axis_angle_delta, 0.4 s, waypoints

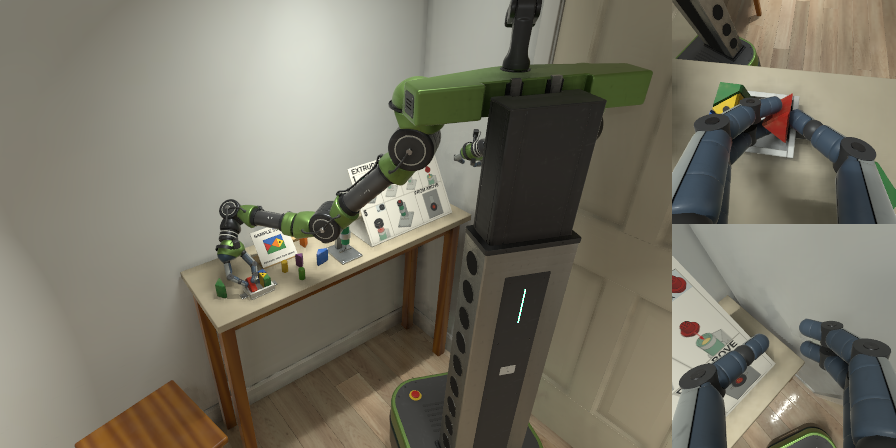R 520 -158 1066, 72 -26 -64, -34 -94 0, 28, tips 0 -23 145, 12 22 147, -12 22 147. L 224 707 869, -59 -39 -71, -46 88 -10, 7, tips 0 12 145, 12 -10 146, -12 -14 146. Base. Camera -1005 622 1791, 85 -14 -51, -19 -98 -3

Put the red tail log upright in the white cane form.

right position: 0.0 0.0 0.0; gripper: 2.8; thumb: 0.0 0.0 0.0; index: 0.0 0.0 0.0; middle: 0.0 0.0 0.0
left position: -0.1 -0.1 -0.3; rotation: -0.78 -0.41 0.47 0.1; gripper: 0.8; thumb: 0.0 0.1 0.0; index: 0.0 -0.1 0.0; middle: 0.0 -0.1 0.0
base: 0.0 0.0 0.0
